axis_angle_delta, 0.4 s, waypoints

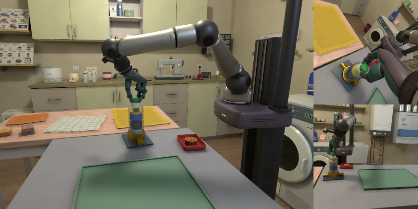R 559 68 1016, 0 -1 -100, -80 -60 1, 23, tips 15 27 124, 24 65 126, 6 66 125, -10 43 56, -22 42 51. Base. Camera 549 941 1187, -9 -97 -22, -100 10 0

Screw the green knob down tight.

position: 0.0 0.0 0.0; rotation: 0.03 0.03 1.00 4.1; gripper: 2.4; thumb: 0.0 -0.2 0.0; index: 0.0 0.2 0.0; middle: 0.0 0.2 0.0; ring: 0.0 0.0 0.0; little: 0.0 0.0 0.0
base: 0.0 0.0 0.0
